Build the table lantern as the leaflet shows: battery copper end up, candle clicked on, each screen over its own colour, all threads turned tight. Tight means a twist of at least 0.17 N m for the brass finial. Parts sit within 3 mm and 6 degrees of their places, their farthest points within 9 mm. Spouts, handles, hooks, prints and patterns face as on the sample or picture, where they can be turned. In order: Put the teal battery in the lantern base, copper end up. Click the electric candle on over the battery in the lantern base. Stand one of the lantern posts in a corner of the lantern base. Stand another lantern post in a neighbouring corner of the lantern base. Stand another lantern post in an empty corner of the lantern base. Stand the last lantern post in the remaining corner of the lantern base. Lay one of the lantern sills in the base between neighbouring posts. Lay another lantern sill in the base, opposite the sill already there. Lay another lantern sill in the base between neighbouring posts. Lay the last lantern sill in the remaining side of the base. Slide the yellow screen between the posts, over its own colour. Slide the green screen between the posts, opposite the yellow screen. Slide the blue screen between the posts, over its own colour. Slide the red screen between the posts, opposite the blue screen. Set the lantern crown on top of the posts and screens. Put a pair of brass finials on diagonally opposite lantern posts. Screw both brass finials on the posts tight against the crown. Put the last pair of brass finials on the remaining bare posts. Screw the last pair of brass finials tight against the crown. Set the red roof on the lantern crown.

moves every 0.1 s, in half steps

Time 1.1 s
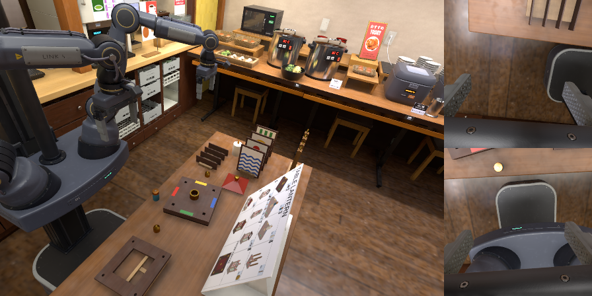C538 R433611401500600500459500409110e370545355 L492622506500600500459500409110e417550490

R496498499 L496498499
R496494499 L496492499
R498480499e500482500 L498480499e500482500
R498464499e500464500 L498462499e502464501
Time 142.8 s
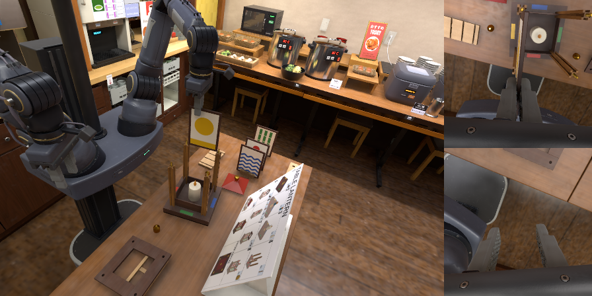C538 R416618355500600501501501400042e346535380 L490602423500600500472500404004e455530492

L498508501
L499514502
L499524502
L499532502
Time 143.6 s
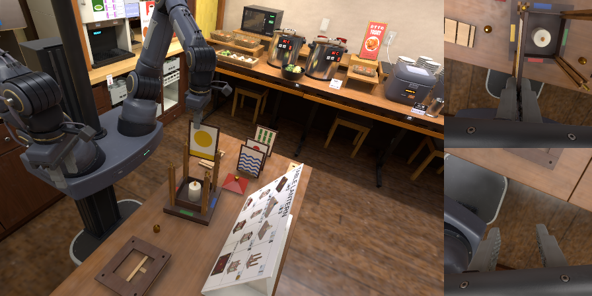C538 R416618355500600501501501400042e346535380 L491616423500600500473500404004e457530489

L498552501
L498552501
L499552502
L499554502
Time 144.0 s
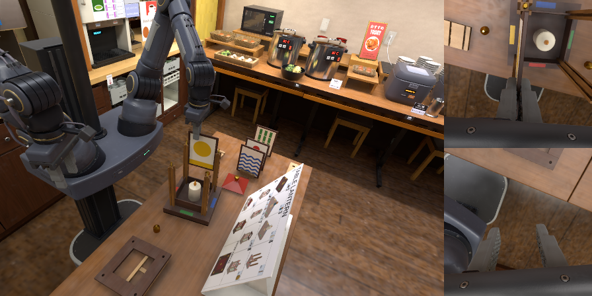C538 R416618355500600501501501400042e346535380 L490628423500600500473500404004e460531486

L499554502
L500550500500498500500
L498546501
L498542501
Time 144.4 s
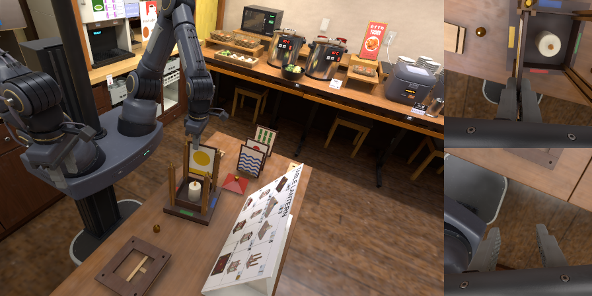C538 R416618355500600501501501400042e346535380 L490639423500600500474500403004e465533481

L499532502
L499522502
L498510501
hold
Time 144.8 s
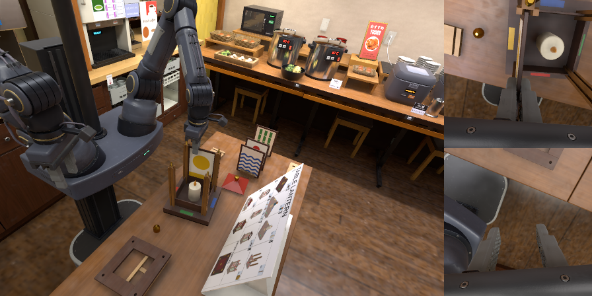C538 R416618355500600501501501400042e346535380 L490643423500600500474500403004e467534479

hold
L499498502500500500515
hold
L500496500
hold
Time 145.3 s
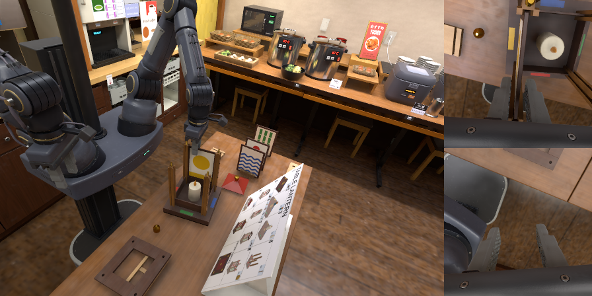C538 R416618355500600501501501400042e346535380 L491643423500600500474500403019e467534479

hold
L498494501
L498480501
L499464502
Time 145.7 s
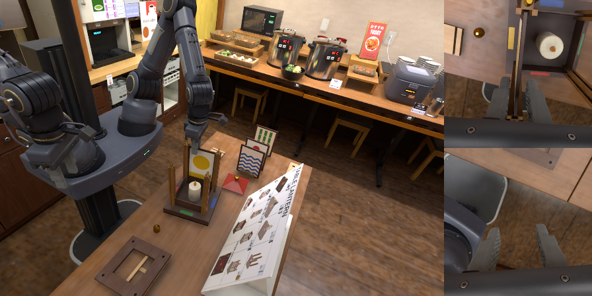C538 R416618355500600501501501400042e346535380 L490641423500600500474500403019e466534479

L501458504
L505460510
L521472527500502500500
L543482546500504500500
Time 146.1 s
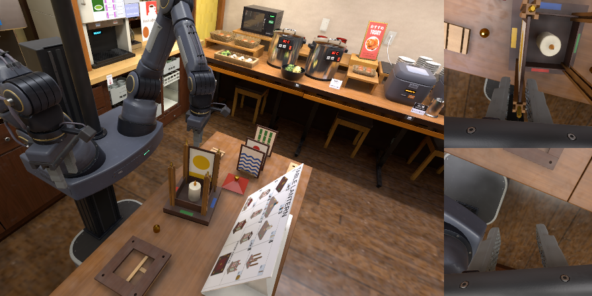C538 R416618355500600501501501400042e346535380 L493633426500600500474500404019e463532484

L561490563500504500500
L570494574500504500500
L575496580498506499500
L576498582498506499500
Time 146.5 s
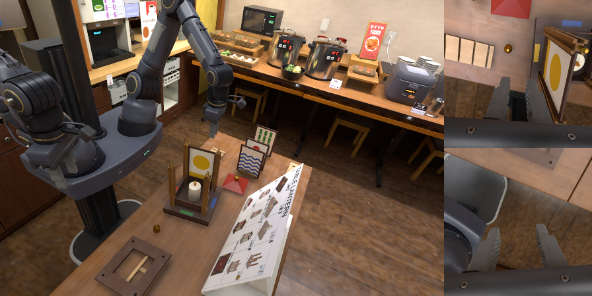C538 R416618355500600501501501400042e346535380 L507632440500600499470499405019e463533491

L576500582500506500500
L575502580500506500500
L575504580500506500500
L577504580500506500500
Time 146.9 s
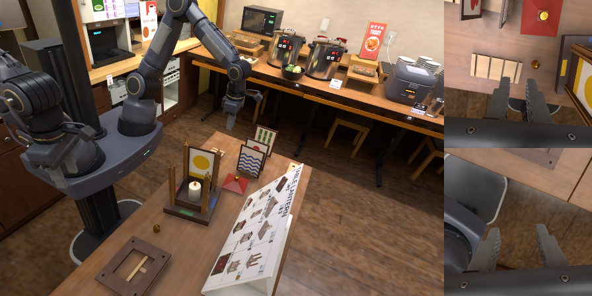C538 R416618355500600501501501400042e346535380 L524632457499600499466498406019e467535495

L577504580501506498500
L577504580501506498500
L575504580498506499500
L576504582500506500500
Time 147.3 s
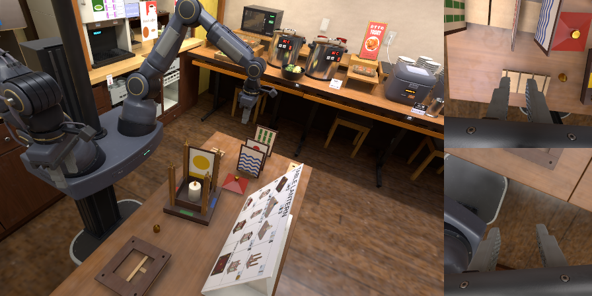C538 R416618355500600501501501400042e346535380 L540633474499600498462498408019e474540497

L577504580500504500500
L573506577501504498500
L571506577499506498500e548546520
L565504569498506499500e546548522
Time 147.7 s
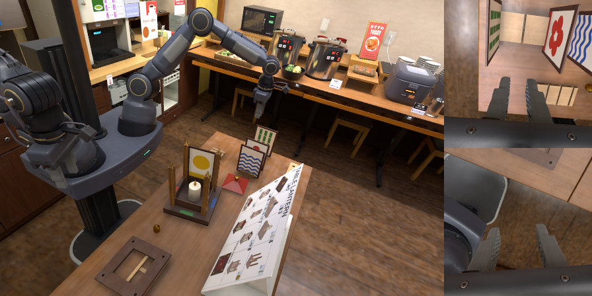C538 R416618355500600501501501400042e346535380 L557635491499600498458497409019e485549500

L549502554500504500500
L533502537
L515500519
hold
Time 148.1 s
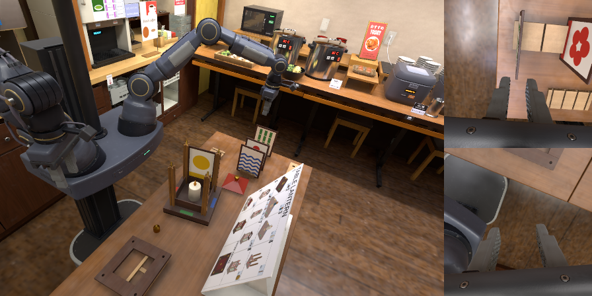C538 R416618355500600500501500400042e346535380 L565636499498600497456497410019e491555502

hold
hold
hold
hold
L496496499
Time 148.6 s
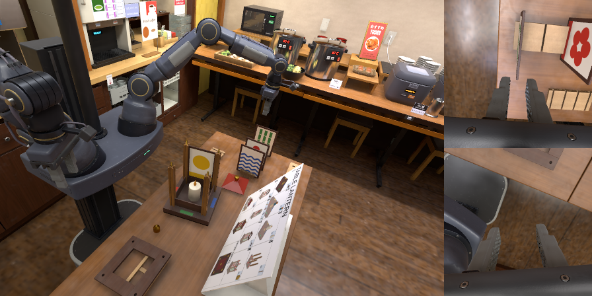C538 R416618355500600500501500400042e346535380 L565636499499600498456497410019e491555502

hold
hold
L498498499
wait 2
L499516498
L499536498
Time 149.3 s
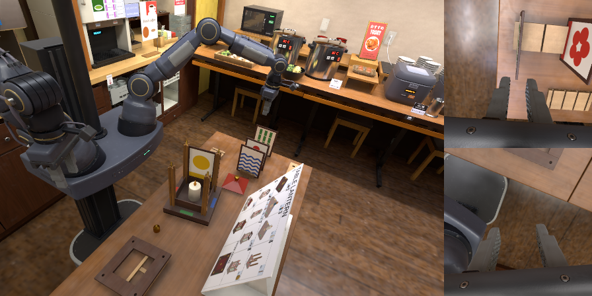C538 R416618355500600500501500400042e346535380 L565636499499600498456497410019e491555502

L501554498
L501560498
L499552498
L498544499
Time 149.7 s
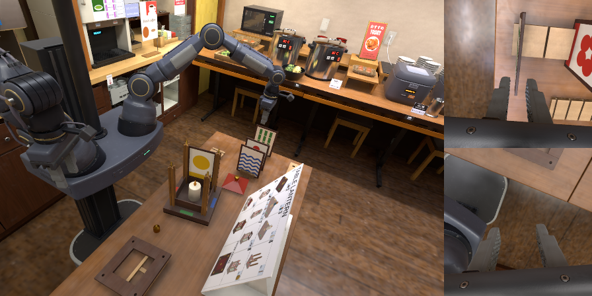C538 R416618355500600500501500400042e346535380 L566648498498600498456497410019e494559502

L498536499
L496538499500500500488
L496534499
L498530499
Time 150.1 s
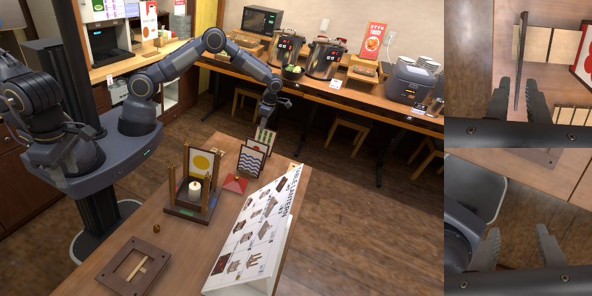C538 R416618355500600500501500400042e346535380 L565657498498600498457497410019e496562502

L498516499
L498504499
L498500499500500500497
hold
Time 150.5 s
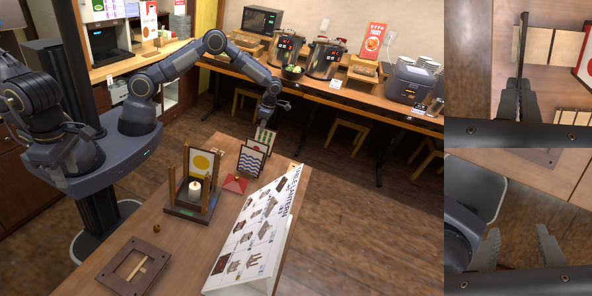C538 R416618355500600500501500400042e346535380 L566659498498600498457497410003e497564502

hold
L498500499500500500509
hold
L498496499
L498480501
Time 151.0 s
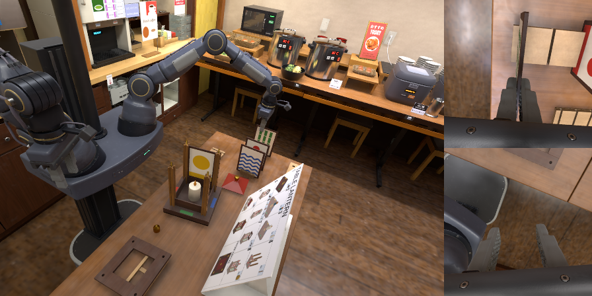C538 R416618355500600501501501400042e346535380 L566659498498600498457497410003e497564502

L498460501
L495442496
L491432489
L482416476501498498500
